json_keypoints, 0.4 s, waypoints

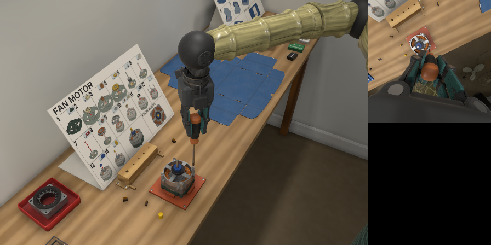R 605 -316 256, 0 -1 -100, -71 -70 0, 27. Camera 277 323 921, 36 -64 -68, -87 -50 0
{"arm": {"points": [604.7, -315.3, 376.1, 621.6, -299.6, 256.0, 588.0, -332.5, 256.2]}}

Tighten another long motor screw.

{"arm": {"points": [604.4, -316.0, 376.0, 604.3, -306.3, 256.0, 605.2, -326.6, 256.1]}}
